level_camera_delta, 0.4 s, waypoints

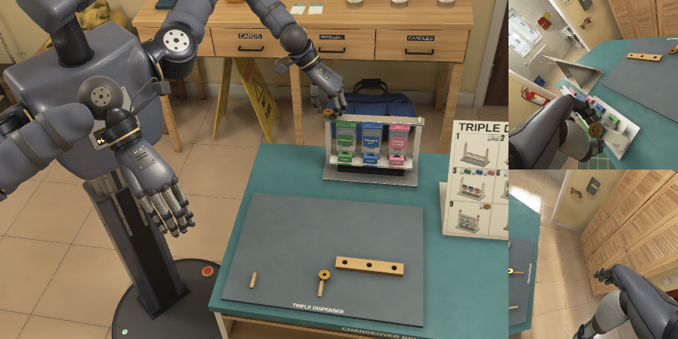R -235 678 624, 0 100 0, 64 0 -77, 96, tips 15 -12 123, 21 106 124, 4 106 125, -13 107 122, -28 104 102. L 94 912 1140, -1 100 1, -83 -1 56, 31, tips 15 -24 124, 23 -70 125, 7 -70 125, -10 -40 66, -21 -39 59. Base. Camera 1123, -8 70 71, 99 12 0

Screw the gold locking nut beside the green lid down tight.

R500499500 L501499499499423499500t500500500i500500500m500500500r500500500l500500500 B500500500
